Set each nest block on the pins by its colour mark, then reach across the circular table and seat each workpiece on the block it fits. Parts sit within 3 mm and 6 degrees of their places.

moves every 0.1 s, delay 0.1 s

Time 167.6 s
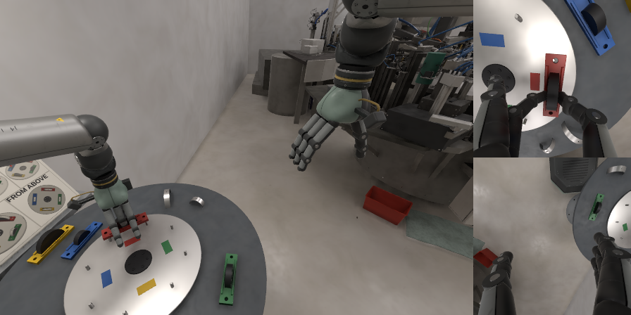C533 R550560346500600500402500482126t500425645i523574647m500574647r477574647e594490284 L414627357500600500443500582009t500515644i523416643m500488646r477415643e394530288

L501498498
L501500499499500499500
L502502499497500498500
L502503499497500498500
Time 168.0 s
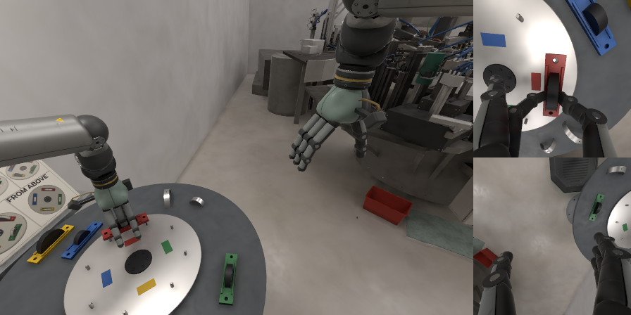C533 R550560346499600501402500482126t500425645i523574647m500574647r477574647e594491284 L414627357501600498443502582009t500515644i523416643m500488646r477415643e394531290

L501503499
L501503498
L500503498
L500503498
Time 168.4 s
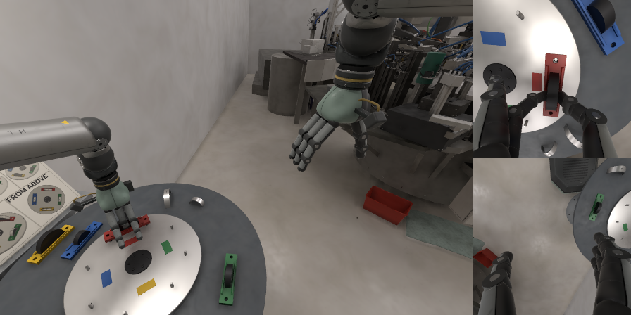C533 R550560346499600501402500482126t500425645i523574647m500574647r477574647e594491284 L415629357502600496443504582009t500515644i523416643m500488646r477415643e395532290

L500503499
L501504499
L501503499
L500503498
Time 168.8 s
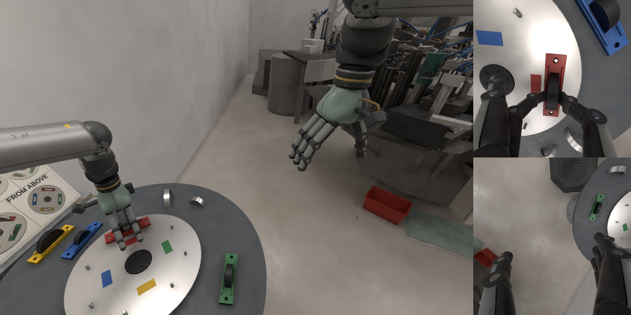C533 R550560346499600501402500482126t500425645i523574647m500574647r477574647e594491284 L415632357502600496443504582009t500515644i523416643m500488646r477415643e395534291

L500503498
L500503498
L500503498
L500502498
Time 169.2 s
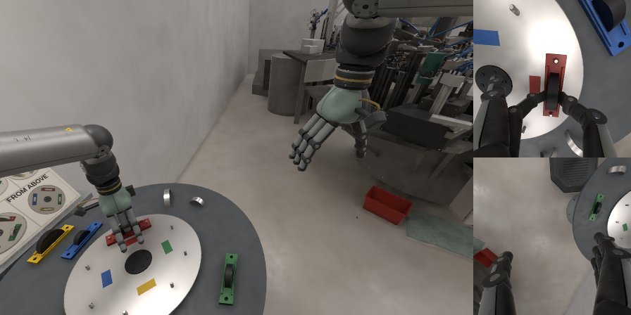C533 R550560346499600501402500482126t500425645i523574647m500574647r477574647e594491284 L415634357502600497443504582009t500515644i523416643m500488646r477415643e394535291

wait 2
Lt500483493m500528485
L501501498t500492497i500498499m500513494r500498499
L501498498t500501500i500499500m500501500r500499500
L500494498m500501500
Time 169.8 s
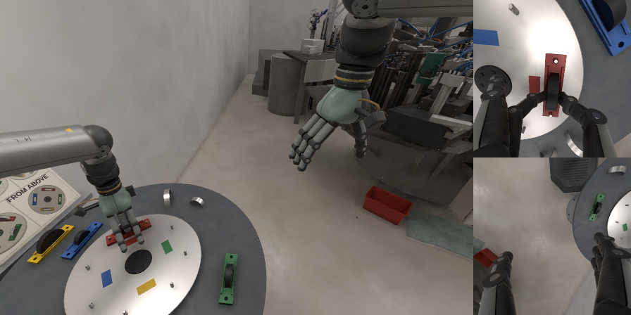C533 R550560346499600501402500482126t500425645i523574647m500574647r477574647e594491284 L415634357502600497443504582010t500516644i523416643m500487646r477415643e395535291

L499482498500499500500m500499500
L494472498500495500500t500499499i500501500r500501500
L477478496500484501500t500501499i500497498m500498499r500497498
L458492493500473501500t500505500i500493496m500494499r500494496
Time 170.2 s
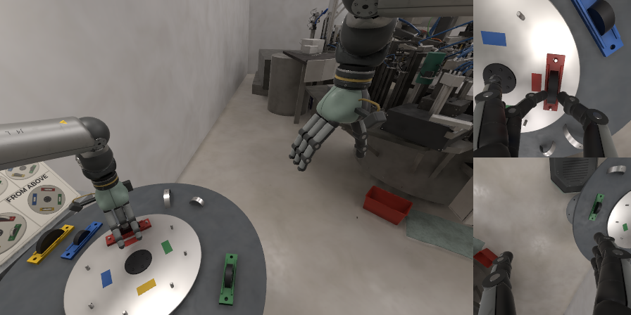C533 R550560346499600501402499482126t500425645i523574647m500574647r477574647e594491284 L410625356502600497435504576013t500517644i523416643m500486646r477415642e392531289

L446501492501468501500t500505501i500488492m500494500r500488492
L444506492501467502500t500503501i500489492r500488492e482508488
L452506493500471502500i500492494r500490493
L464504494501477501500t500501500i500493494
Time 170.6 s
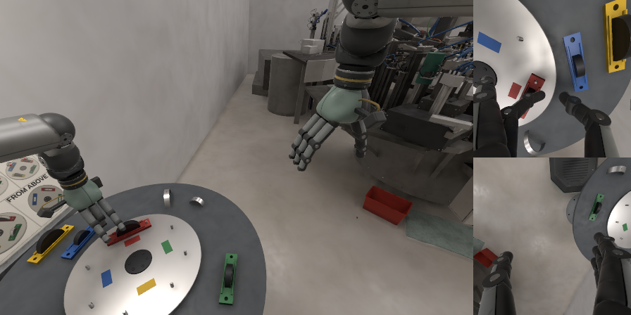C533 R550560346500600501402500482126t500425645i523574647m500574647r477574647e594491284 L388627354501600498407502537023t500521645i523403634m500480646r477403634e385534283

L474503494501483501500t500501500i500494495r500495496
L482502496500488501500
L491500498500494501500i500496497
Li500498498
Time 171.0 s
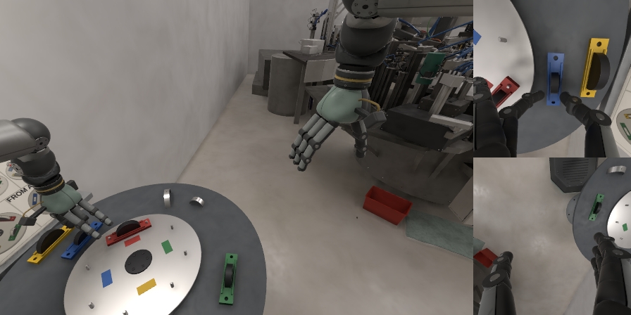C533 R550560346500600501402500482126t500425645i523574647m500574647r477574647e594491284 L379628353501600499402501519023t500522645i523399630m500480646r477398630e382536281

Lr500499499
hold
Li500498498
hold
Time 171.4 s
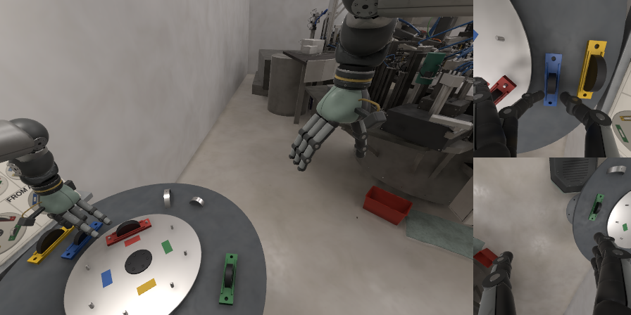C533 R550560346500600501402500482126t500425645i523574647m500574647r477574647e594491284 L379628353500600499402500519024t500522645i523399631m500480646r477397629e382536281

L501499499i500497497
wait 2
L502510499501499500500
L502521499t500499500i500498498m500501500
L501522499t500496500m500504500
L501517500
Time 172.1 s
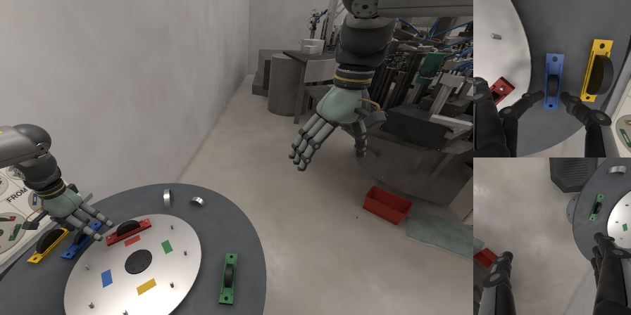C533 R550560346500600501402500482126t500425645i523574647m500574647r477574647e594491284 L380635353500600500402500518022t500521645i523400631m500481646r477397629e381540282

L501509499t500496500m500504500
Lt500496500m500504500
Lt500496500m500504500
Lt500498500m500504500
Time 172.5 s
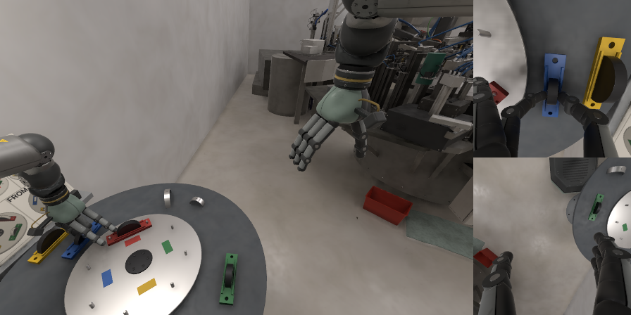C533 R550560346500600501402500482126t500425645i523574647m500574647r477574647e594491284 L380637353501600500402501518013t500517645i523400632m500486647r477396628e381541282

Lt500497499m500505498r500502502
Lt500489495i500500499m500517492r500505505
Lt500482491i500503503m500527485r500506505
L502495499500500502500t500480490i500506504m500529484r500507506
L503489498500498503500i500506504
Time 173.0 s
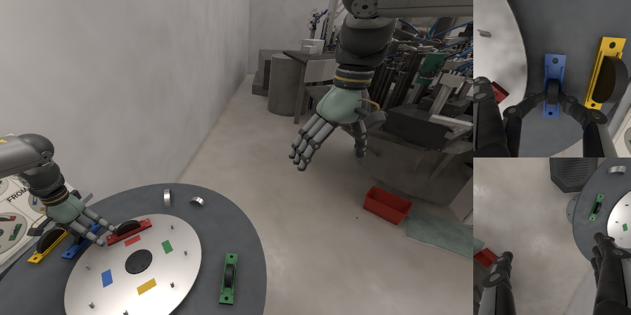C533 R550560346500600501402500482126t500425645i523574647m500574647r477574647e594491284 L380637353501600500402501519010t500515644i523404635m500488646r477400632e381541282

L508481492500492502500t500481491i500506504r500506505
L513477483500487501500i500507504r500506505
L519478473501483500500i500507504r500506505
L526483465501479500500i500507504r500507505e483491476
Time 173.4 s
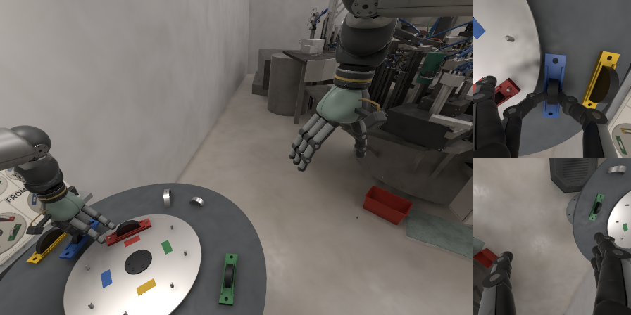C533 R550560346499600501402500482126t500425645i523574647m500574647r477574647e594490284 L385629346499600500400499501010t500515644i523413640m500488646r477407637e376537275

L529489461500477500500i500507504r500504503e486490477
L531492460500477499500i500507504e488491479
L530495460499477499500e489496481
L529496461499478499500e492496484
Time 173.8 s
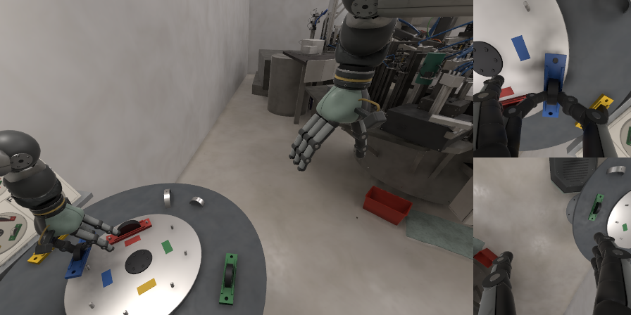C533 R550560346499600501402500482126t500425645i523574647m500574647r477574647e594491284 L398626330498600501405499467010t500515644i523420644m500488646r477411640e369534265

L527498465500480499500e495493487
L522500471500484499500e497496492
L514505481499489499500e498502498
L508508490499493499500
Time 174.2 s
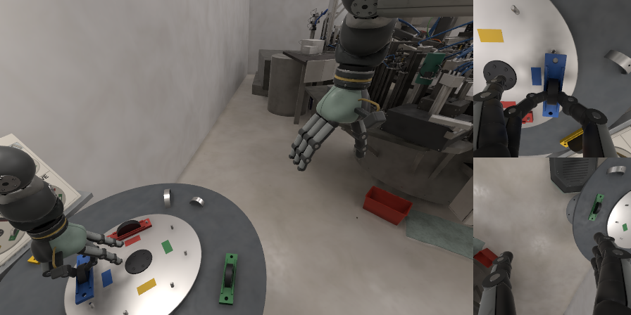C533 R550560346499600501402500482126t500425645i523574647m500574647r477574647e594491285 L407627318499600501416499446010t500515644i523421645m500488646r477411640e367533260

L504506496
hold
hold
hold
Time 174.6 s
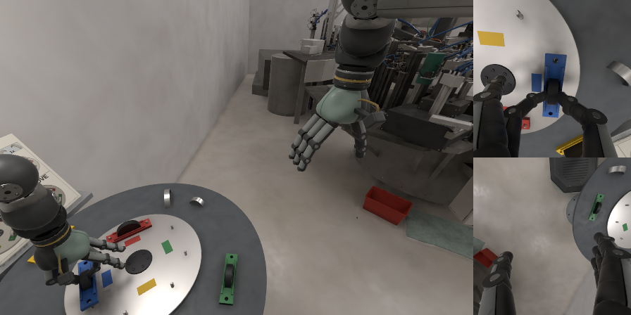C533 R550560346500600501402500482126t500425645i523574647m500574647r477574647e594491284 L408629316499600500417499444010t500515644i523421645m500488646r477411640e367534260

L499498498501500499500
L498499498502500498500
L498500498502500498500
L499502499
